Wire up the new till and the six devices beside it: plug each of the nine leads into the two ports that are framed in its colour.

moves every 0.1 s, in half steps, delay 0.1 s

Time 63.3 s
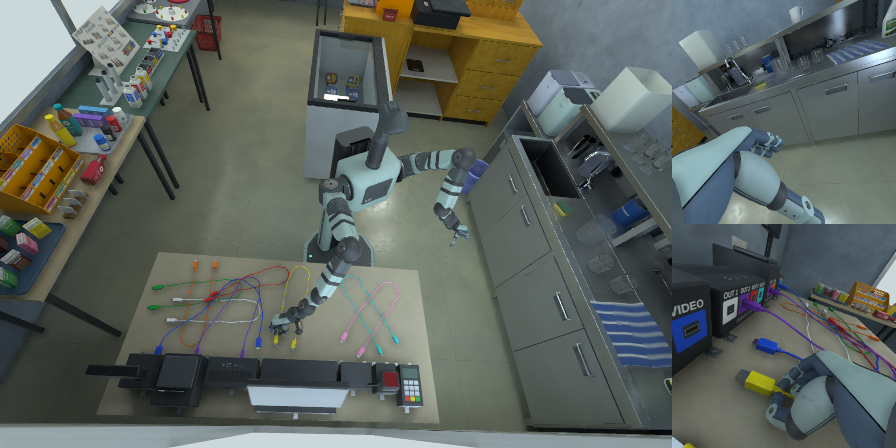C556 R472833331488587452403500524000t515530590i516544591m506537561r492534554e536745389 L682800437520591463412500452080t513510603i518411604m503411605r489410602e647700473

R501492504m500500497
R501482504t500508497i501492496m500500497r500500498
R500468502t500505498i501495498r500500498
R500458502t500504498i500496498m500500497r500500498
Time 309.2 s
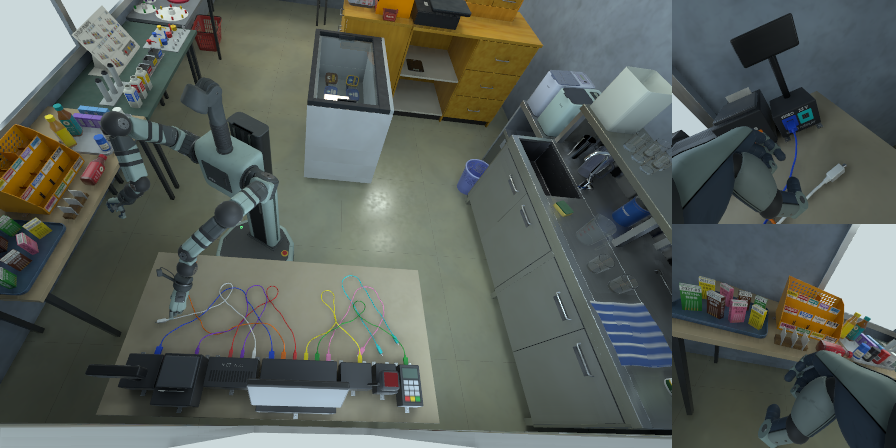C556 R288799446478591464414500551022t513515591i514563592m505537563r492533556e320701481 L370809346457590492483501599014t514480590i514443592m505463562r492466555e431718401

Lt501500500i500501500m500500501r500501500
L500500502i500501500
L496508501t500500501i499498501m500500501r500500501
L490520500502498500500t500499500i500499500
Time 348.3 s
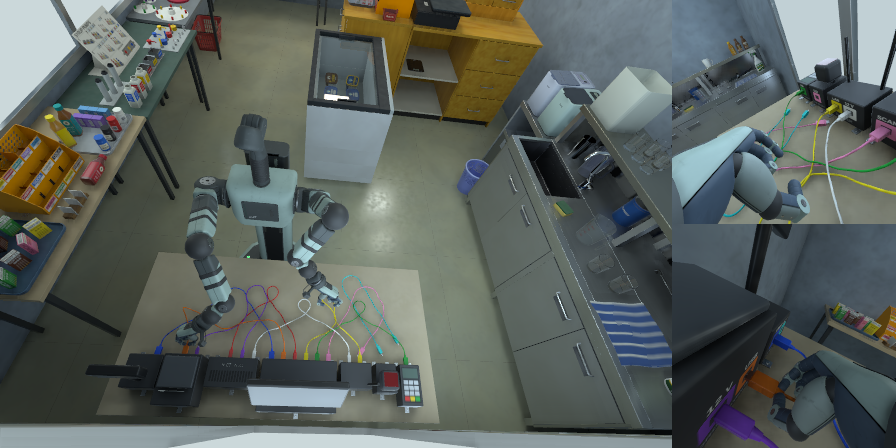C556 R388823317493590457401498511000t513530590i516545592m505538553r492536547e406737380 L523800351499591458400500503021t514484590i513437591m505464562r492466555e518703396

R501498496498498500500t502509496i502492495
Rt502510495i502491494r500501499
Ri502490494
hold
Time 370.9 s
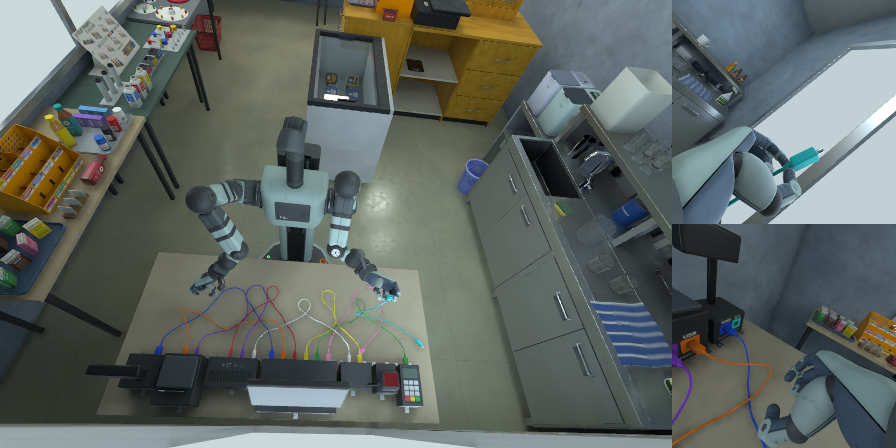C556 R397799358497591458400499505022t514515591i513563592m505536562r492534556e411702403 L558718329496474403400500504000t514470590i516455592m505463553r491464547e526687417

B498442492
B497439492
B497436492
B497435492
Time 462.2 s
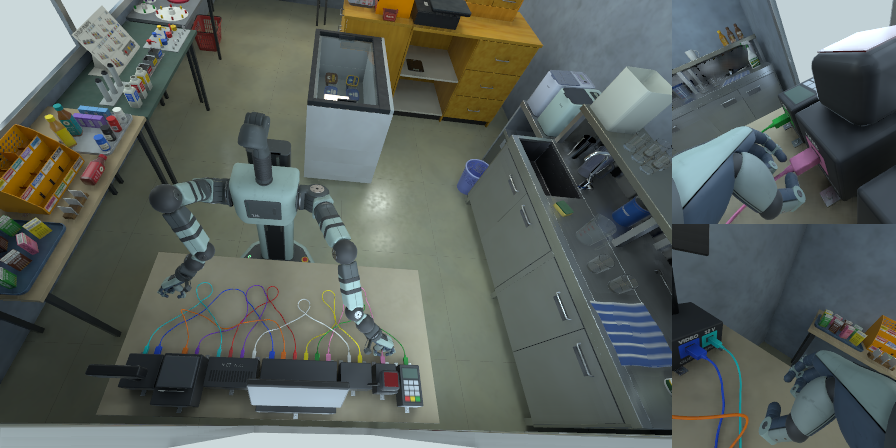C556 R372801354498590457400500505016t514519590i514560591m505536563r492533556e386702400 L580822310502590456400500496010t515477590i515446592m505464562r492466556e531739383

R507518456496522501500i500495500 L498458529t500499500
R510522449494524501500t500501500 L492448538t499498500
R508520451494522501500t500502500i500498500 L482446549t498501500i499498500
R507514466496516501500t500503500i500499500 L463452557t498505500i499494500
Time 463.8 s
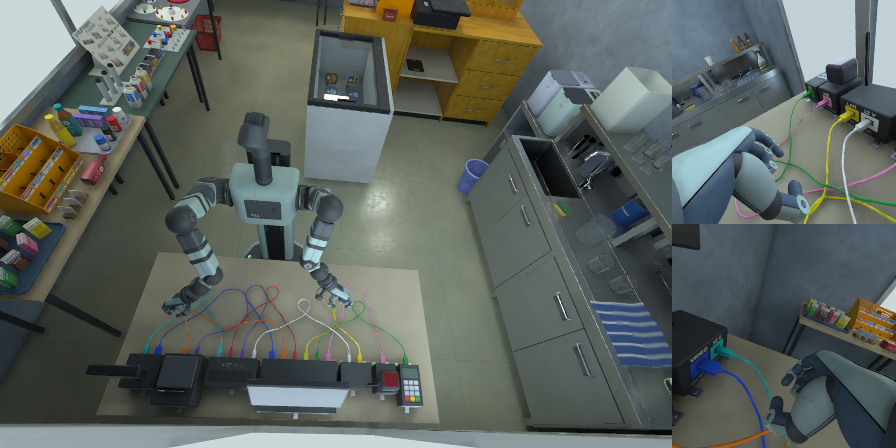C556 R375806340487588455404500527009t514524590i515555591m505536563r492533556e396713390 L532800351500590457400500500022t513485591i514436592m505464562r492466556e514699400

L475494519502502502500
L488498511
R500498502 L497500505500500500500
hold
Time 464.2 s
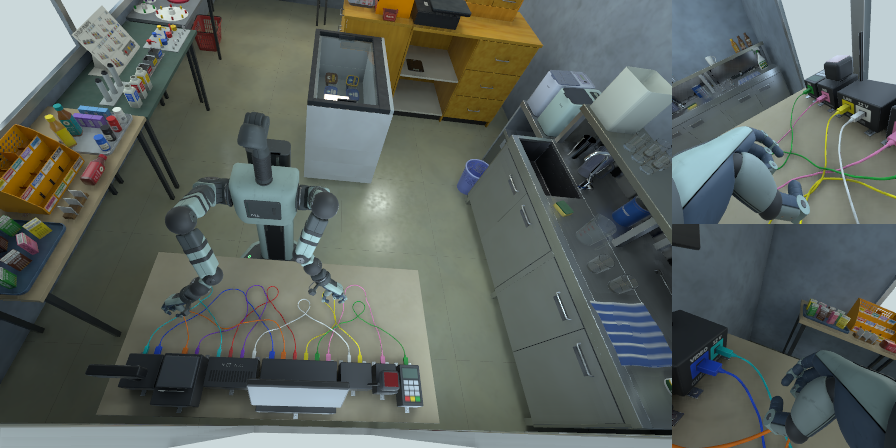C556 R375806340487588455404500527009t514524590i515555591m505536563r492533556e396713390 L527800354500591458400500501022t513485591i514436592m505464562r492466556e509697402

hold
B500501501
L500498502 B501508509
B503522523
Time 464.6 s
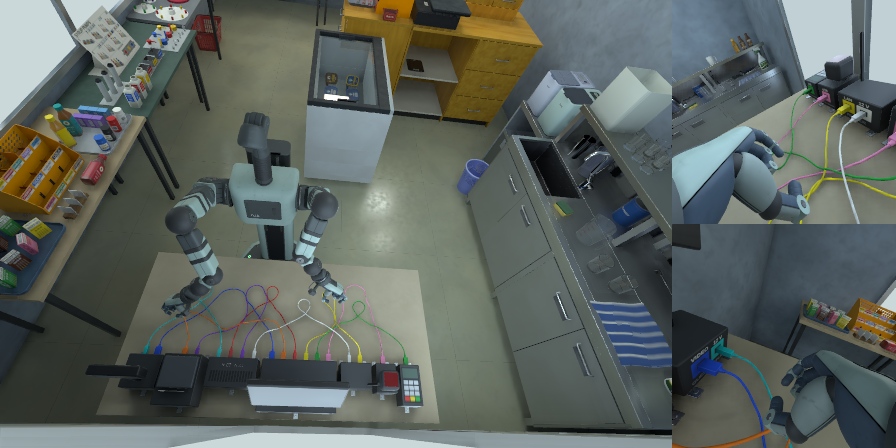C556 R376807339488588455403500526009t514524590i515555591m505536563r492533556e398713389 L529799355501591458400500500022t513485591i514436592m505464562r492466556e511698402

B505537537
B506548547
B506552552
R503496504500500500500 B505549550
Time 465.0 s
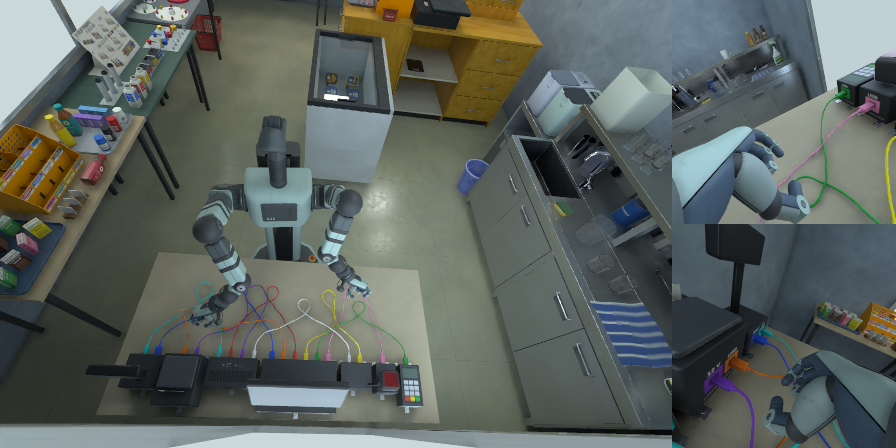C556 R416806327494588454401499512009t514524590i515555591m505536563r492533556e429713381 L565800364506591458401500486022t513485591i514436592m505464562r492466556e540698409

B504542542
R487500505 B503529530
B502514515
hold
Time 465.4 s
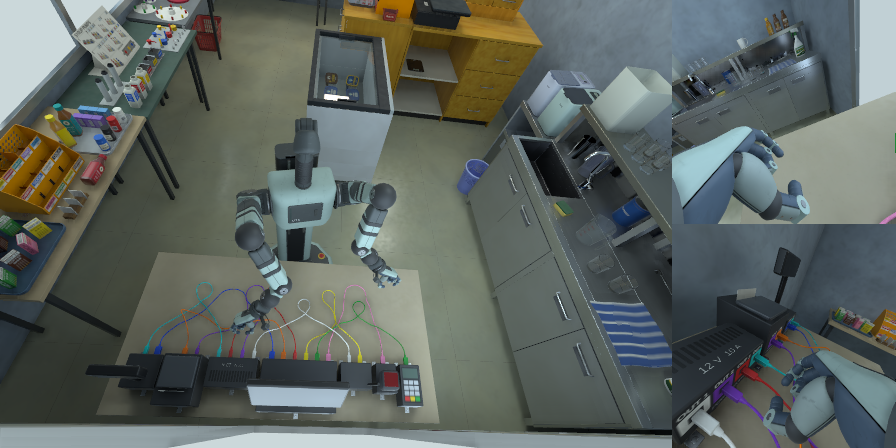C556 R444806324498588453400499503009t514524590i515555591m505536563r492533556e451713377 L589800375509591459403499477022t513485591i514436592m505464562r492466556e558697416

hold
hold
hold
hold
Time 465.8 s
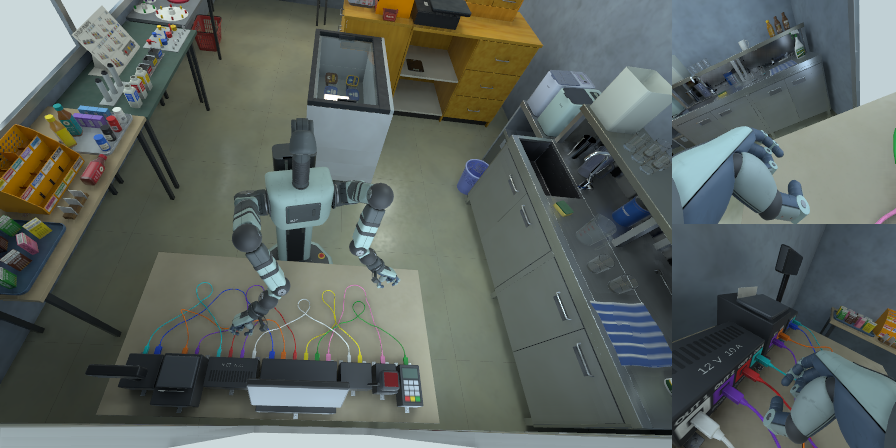C556 R441807323499588453400500503009t514524590i515555591m505536563r492533556e450713377 L586800374510591459403500477022t513485591i514436592m505464562r492466556e558697416

hold
hold
hold
hold
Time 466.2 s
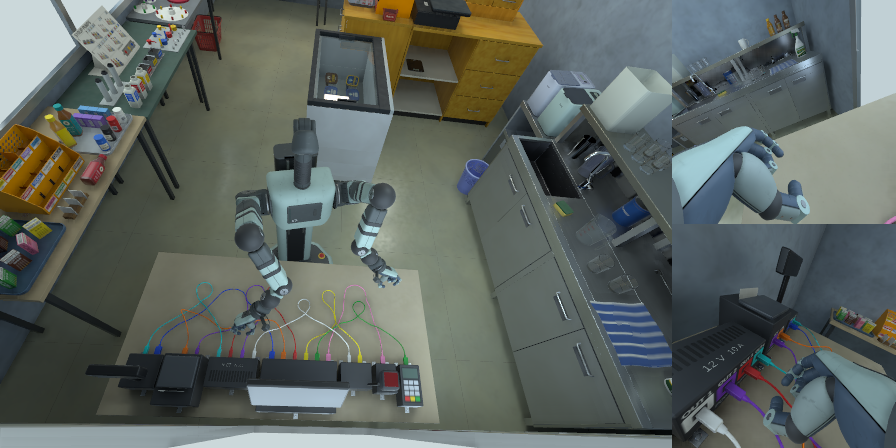C556 R442806323499588453400500503009t514524590i515555591m505536563r492533556e451713377 L587800374510591459403500477022t513485591i514436592m505464562r492466556e558697416

R499506496
R500516490498500500500
R498530482496500501500
R497540476496500499500
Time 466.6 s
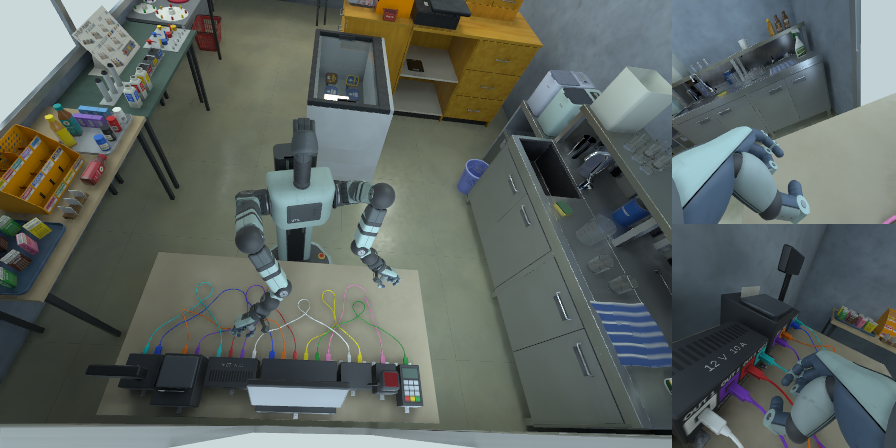C556 R442810321498588452400500503009t514524590i515555591m505536563r492533556e452717375 L587800374510591459403500477022t513485591i514436592m505464562r492466556e558697416

R497544474496500499500
R497542476496500501500
R498538482
R500530490498500500500
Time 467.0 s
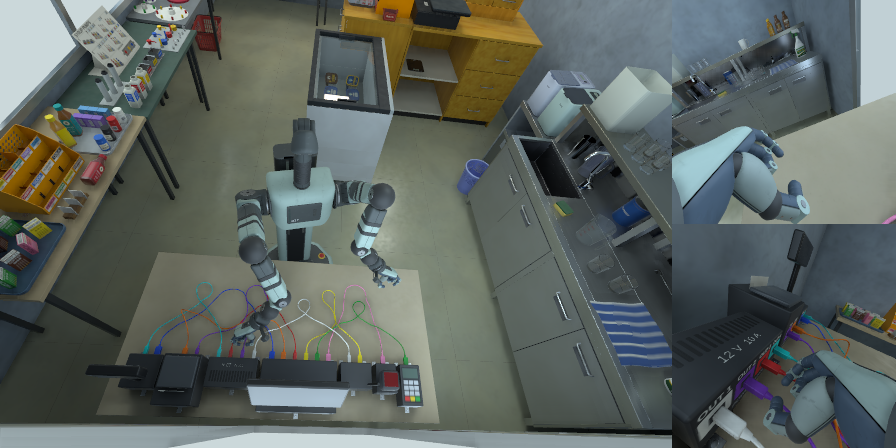C556 R442819315498587450400500503009t514524590i515555591m505536563r492533556e453724372 L587800374510591459403500477022t513485591i514436592m505464562r492466556e558697416

R499520496
R498512500
R498506502
hold
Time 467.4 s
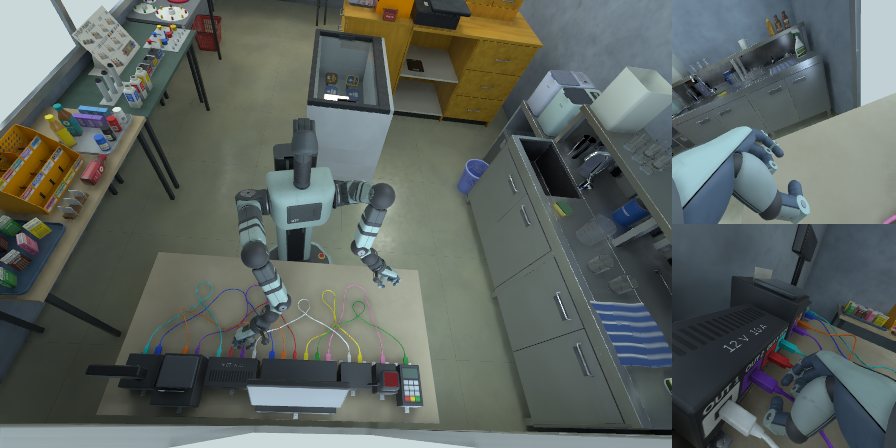C556 R442823314498586450400500503009t514524590i515555591m505536563r492533556e455729370 L587800374510591459403500477022t513485591i514436592m505464562r492466556e558697416

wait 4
R500496502
hold
hold
hold
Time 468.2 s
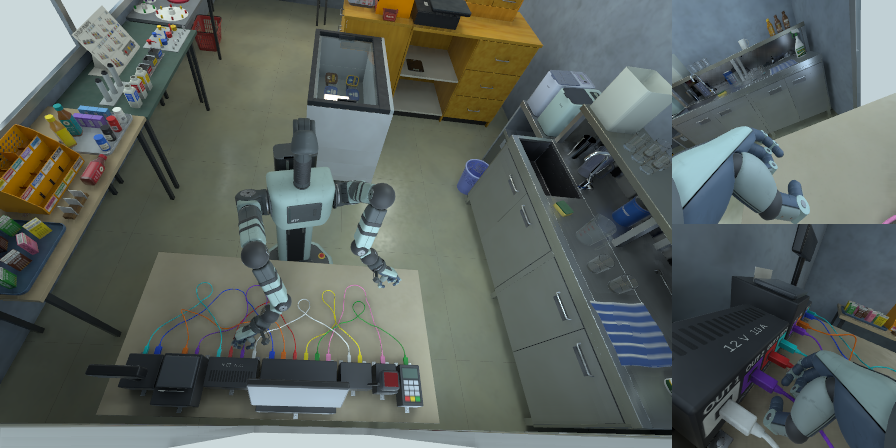C556 R442823314498586450400500503009t514524590i515555591m505536563r492533556e455729370 L587800374510591459403500477022t513485591i514436592m505464562r492466556e558697416

R500500502
Rt500501500i500498500
Rt500505500i500495500
R500498502
Ri501495500
Ri501495500
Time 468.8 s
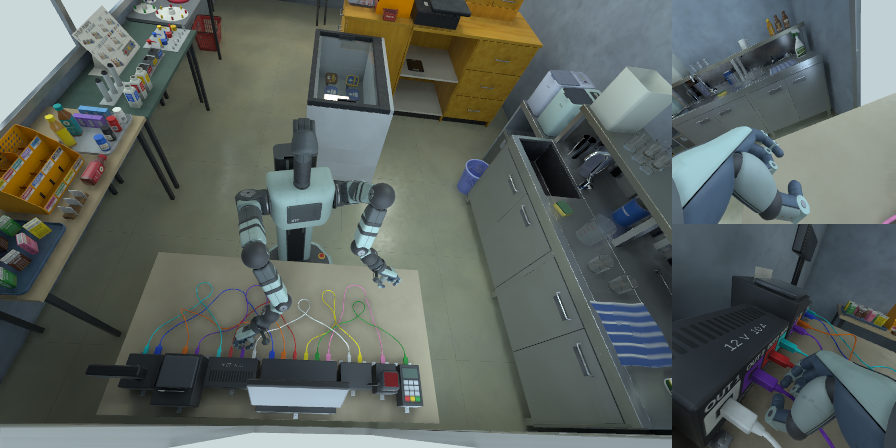C556 R442823314498586450400500503002t514529590i515550592m505536563r492533556e455730370 L587800374510591459403500477022t513485591i514436592m505464562r492466556e558697416

Ri500495500
Rt501502500i499500500
Rt501503500i500501500
Rt500504500
Rt500504500
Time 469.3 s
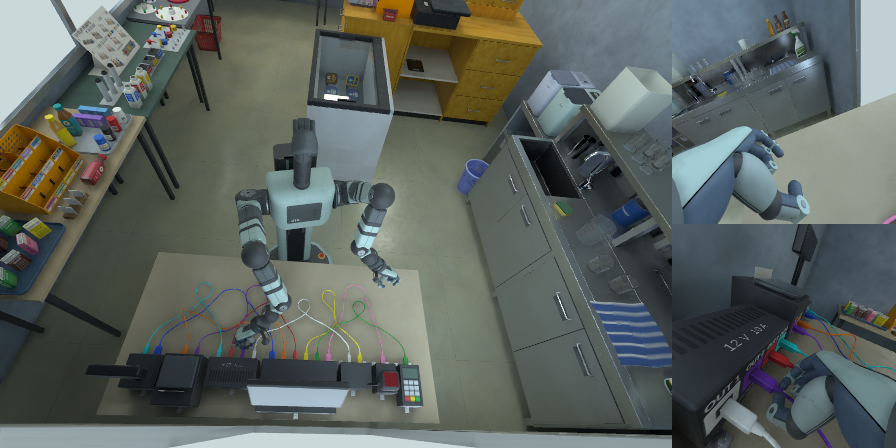C556 R442823314498586450400500503000t515531590i515548592m505536563r492533556e455730370 L587800374510591459403500477022t513485591i514436592m505464562r492466556e558697416

Rt500501499i500497499m500500499
Rt501505496i501491495m500500498r500500498
Rt502511493i503486492m500500497
Rt502512493i503487492m500500497r500500497
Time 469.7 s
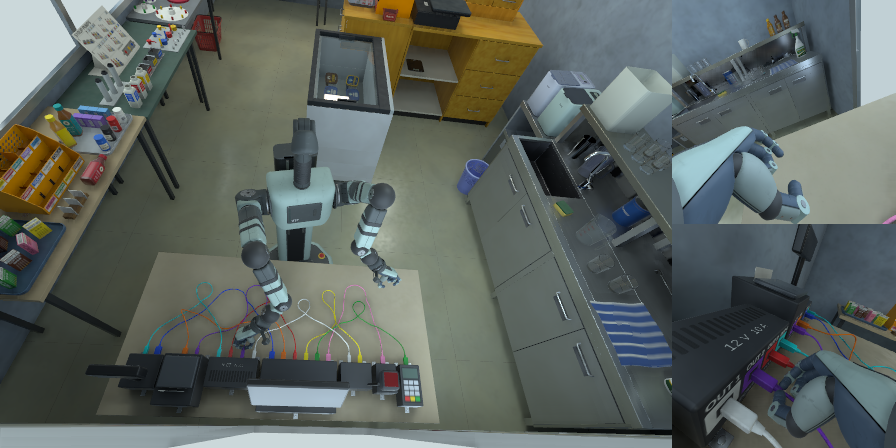C556 R442823314498586450400500503000t515532590i515547592m505536562r492533555e455730370 L587800374510591459403500477022t513485591i514436592m505464562r492466556e558697416

Rm500500497
R500498498t501509495i502490494m500500497r500500498
R501498494t500506497i501493496r500500498
R502496489m500500497r500500498
R503494485t501508496i501491495r500500498
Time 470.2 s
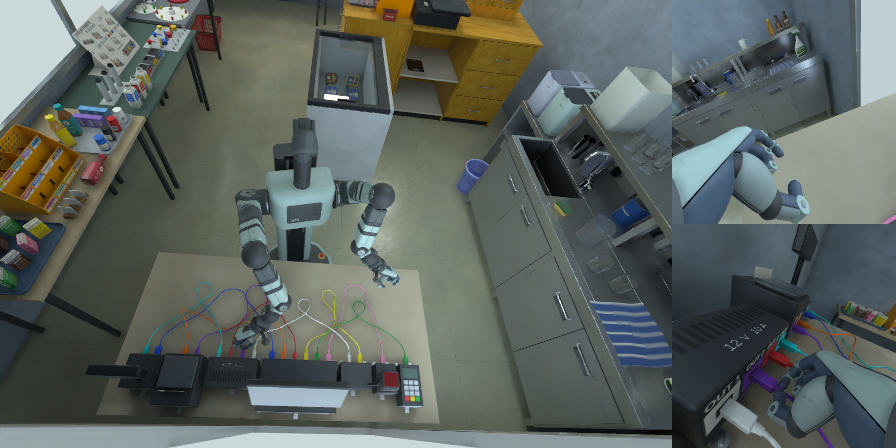C556 R442823314498587450400500503000t515532590i516547592m505537557r492533552e455730370 L587800374510591459403500477022t513485591i514436592m505464562r492466556e558697416

R503496483t502509495i502490494m500500497r500500498
R504496481t503510495i503488493r500500498
Rt503511494i503487492m500501498r500501498
Rt503512493i503486491
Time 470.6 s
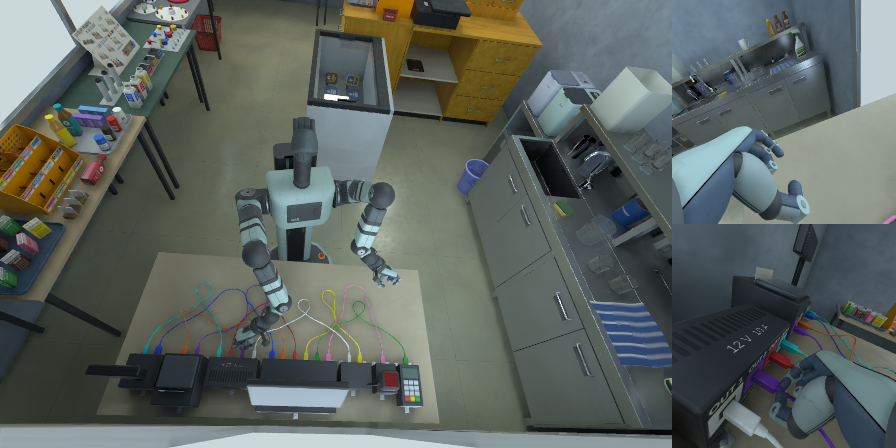C556 R442823313498587451400500504000t513533590i515548592m505537554r492533549e455731370 L587799375510591459403500477022t513485591i514436592m505464562r492466556e558698416

Rm500501499
Rr500501499
R503496483
R500496492
R500498502r500501499
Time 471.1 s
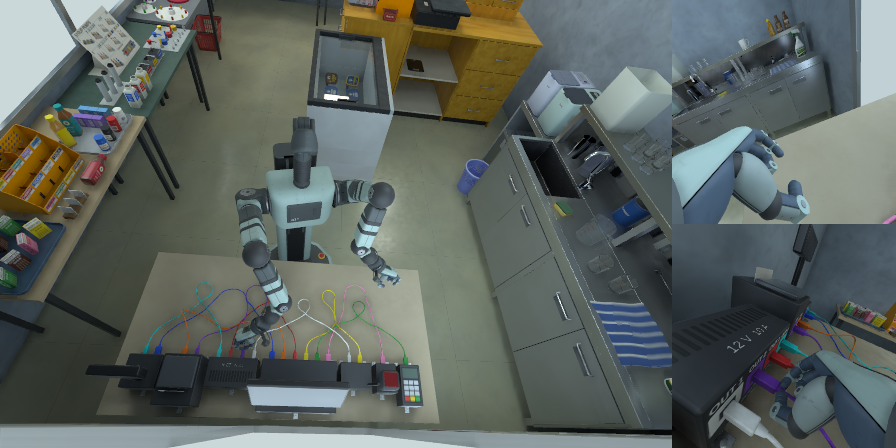C556 R442823313498587451400499504000t513533589i515548592m505538553r492535548e456731370 L587800375510591459403500477022t513485591i514436592m505464562r492466556e558698416

R500498502t503507496i502490494m500500502r500500501
Rt502499499i500499498m500500505r500499504
Rt501493501i499505500m500499509r500497506
Rt501492501i499506500m500499507r500498506
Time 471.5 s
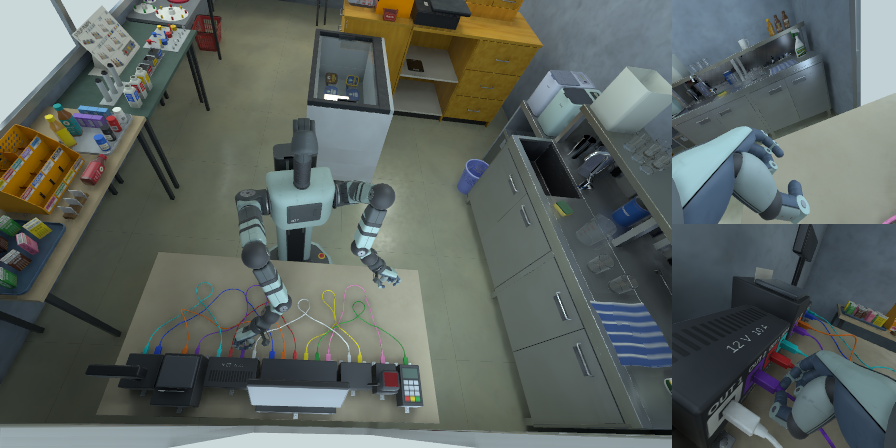C556 R442823313498587450400500503000t513533589i515548592m505538555r492535548e455730370 L587800374510591459403500477022t513485591i514436592m505464562r492466556e558698416

R500498502t500492501i499506500r500500505
Rt500496501i499505500m500500502
R498498502i500502500
Rt501500500i500499500
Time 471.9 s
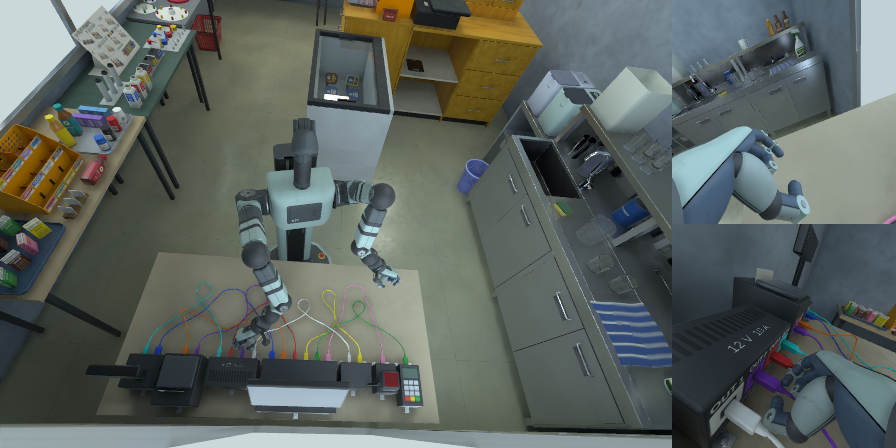C556 R442823313498586450400500503009t514525590i514555592m505536562r492534555e455729370 L587800374510591459403500477022t513485591i514436592m505464562r492466556e558697416

R499492504t500501500
R500484508
R499470516
R499456527
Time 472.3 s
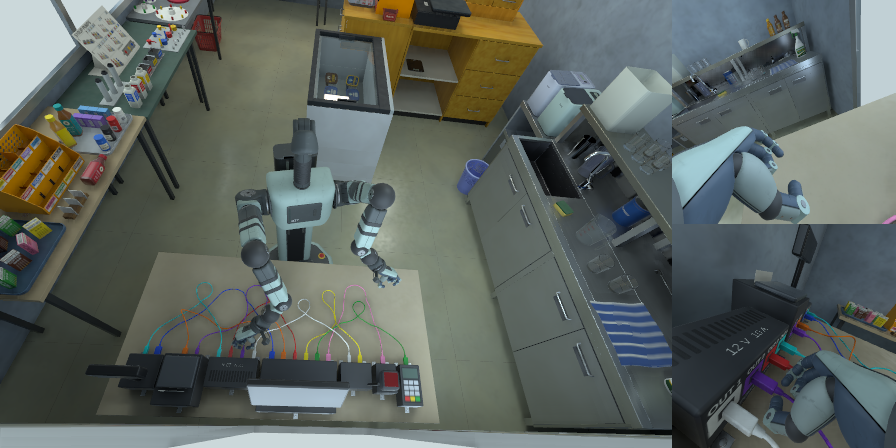C556 R442820314498586450400500503008t514525591i515554592m505536562r492534555e454726371 L587800374510591459403500477022t513485591i514436592m505464562r492466556e558697416

R498446541500498500500
R495440554502496500500t500497500i500502500
R489440564504490499500t499494500i499506500
R482442571504486499500t499490501i499509500
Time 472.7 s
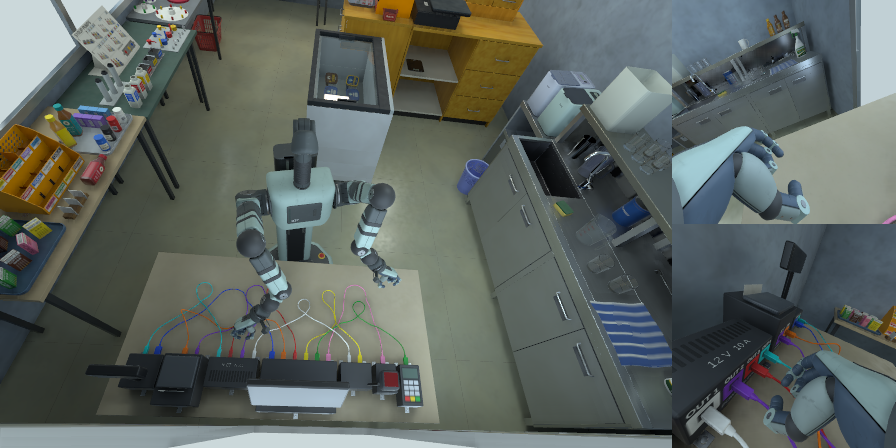C556 R442808324500587450400500500009t514524591i515555592m505536562r492534555e449712378 L587800374510591459403500477022t513485591i514436592m505464562r492466556e558697416

R477446576506482501500t499489501i499511500
R475450577509478502500t499489500i499511500
R475456568508480500500t499490502i499510503
R480462559506484501500
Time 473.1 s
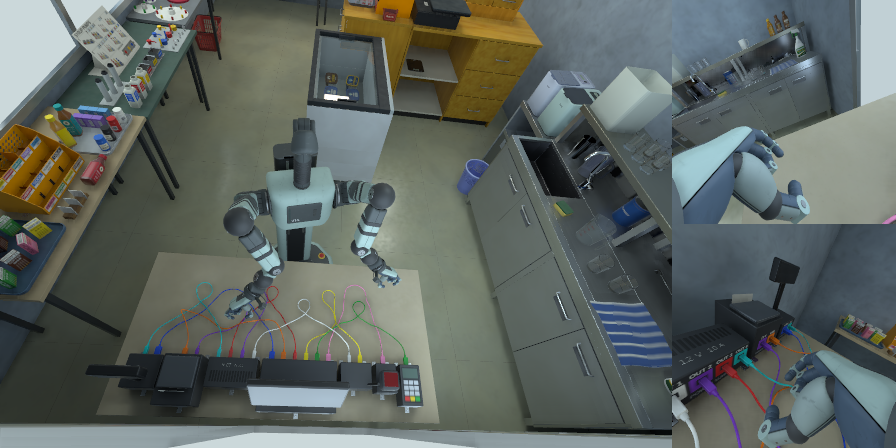C556 R437797340506589455401500485028t513512591i513568592m505537562r492534555e439698389 L587800374510591459403500477022t513485591i514436592m505464562r492466556e558698416

R486472542504488501500
R491482526504492501500
hold
R499498504
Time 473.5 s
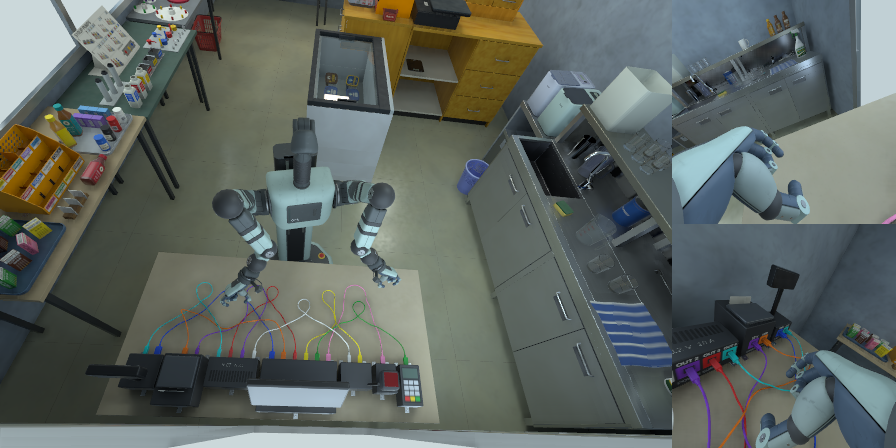C556 R434792348509591459403500477035t513507593i513572595m505537562r492534555e434693395 L587800374510591459403500477022t513485591i514436592m505464562r492466556e558698416

hold
hold
hold
hold
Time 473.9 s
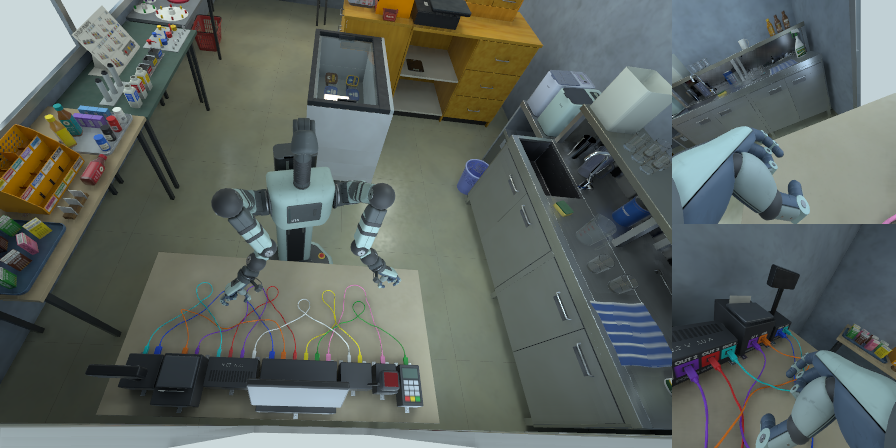C556 R434792349509591459403500478035t512507593i513572595m505537562r492534555e434693395 L587800374510591459403500477022t513485591i514436592m505464562r492466556e558698416

hold
hold
hold
hold
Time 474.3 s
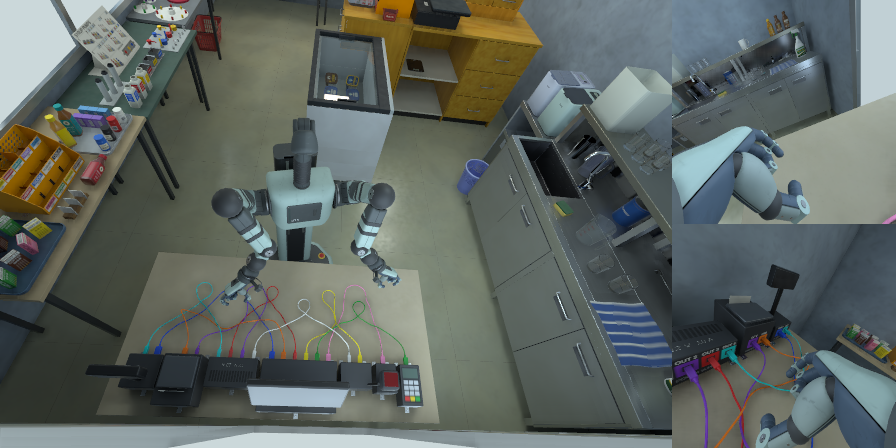C556 R434792349509591459403500478035t512507593i513572595m505537562r492534555e434693395 L587800374510591459403500477022t513485591i514436592m505464562r492466556e558698416

hold
hold
hold
hold
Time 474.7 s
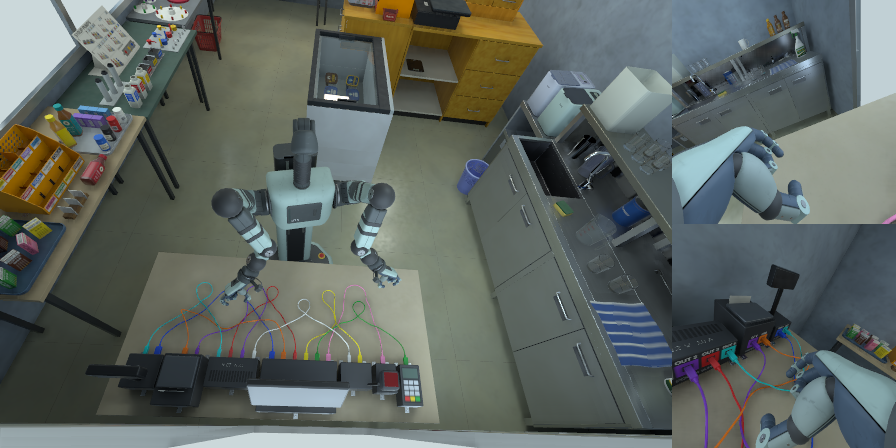C556 R434792348509591459403500478035t512507593i513572595m505537562r492534555e434693395 L587800374510591459403500477022t513485591i514436592m505464562r492466556e558698416

done
